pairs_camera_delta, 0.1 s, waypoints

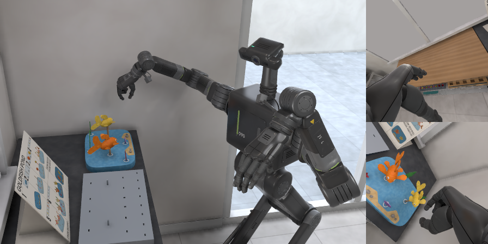R -278 -121 1996, -7 67 74, -94 21 -27, 9, tips 15 30 125, 15 64 126, 7 43 74, -10 40 66, -21 39 59. L 186 142 1062, -3 89 46, 81 -25 53, 96, tips 15 12 123, 21 -106 124, 4 -106 125, -13 -107 122, -28 -104 102. Base. Camera 1089, 3 -89 -46

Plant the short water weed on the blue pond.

R: position x=+4 y=+0 z=-2 rotation rx=-0.3 ry=+0.3 rz=-0.6 grip=-1 thumb thumb_x=+0 thumb_y=+1 thumb_z=+0 index index_x=+0 index_y=+0 index_z=+0 middle middle_x=+0 middle_y=+0 middle_z=+0 ring ring_x=+0 ring_y=+0 ring_z=+0 little little_x=+0 little_y=+0 little_z=+0 | L: position x=-2 y=+0 z=+0 rotation rx=+0.0 ry=-0.1 rz=-0.1 | base forward=+0 left=+0 turn_left=+0.0
